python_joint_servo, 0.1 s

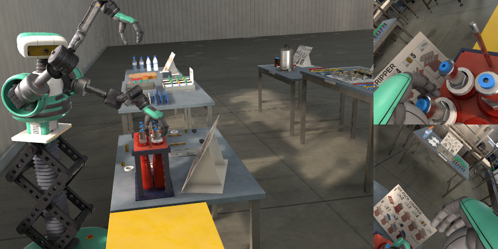R joints 125 15 -60 66 76 -104 34, 503 -31 693, 6 1 -100, 96 27 6, 38, tips 15 20 124, 21 74 125, 4 73 125, -13 74 122, -28 76 109. L joints 68 5 -59 76 30 -80 42, 590 -73 260, 0 0 -100, -97 24 0, 58, tips 16 -10 125, 24 -84 126, 7 -83 125, -10 -41 61, -21 -39 56. Torso joints 288. Base. Camera 1000 -1754 799, -15 95 -28, 99 14 -5
right.servo_j([2.176, 0.263, -1.043, 1.147, 1.329, -1.811, 0.591])
right.gripper.move(0.038)
right.move_thumb(0.015, 0.020, 0.124)
right.move_index(0.021, 0.074, 0.125)
right.move_middle(0.004, 0.073, 0.125)
right.move_ring(-0.013, 0.074, 0.122)
right.move_little(-0.028, 0.076, 0.109)
left.servo_j([1.181, 0.092, -1.025, 1.333, 0.527, -1.401, 0.733])
left.gripper.move(0.058)
left.move_thumb(0.016, -0.010, 0.125)
left.move_index(0.024, -0.084, 0.126)
left.move_middle(0.007, -0.083, 0.125)
left.move_ring(-0.010, -0.041, 0.061)
left.move_little(-0.021, -0.039, 0.056)
torso.move(0.288)
base.move(0.000, 0.000, 0.000)

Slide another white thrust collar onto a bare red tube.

right.servo_j([2.176, 0.264, -1.042, 1.149, 1.329, -1.812, 0.592])
right.move_index(0.021, 0.073, 0.125)
right.move_ring(-0.012, 0.073, 0.122)
right.move_little(-0.027, 0.076, 0.109)
left.servo_j([1.217, 0.086, -1.000, 1.345, 0.549, -1.450, 0.722])
left.move_thumb(0.015, -0.010, 0.125)
left.move_index(0.024, -0.083, 0.126)
left.move_middle(0.007, -0.084, 0.125)
left.move_ring(-0.010, -0.040, 0.065)
left.move_little(-0.021, -0.039, 0.057)
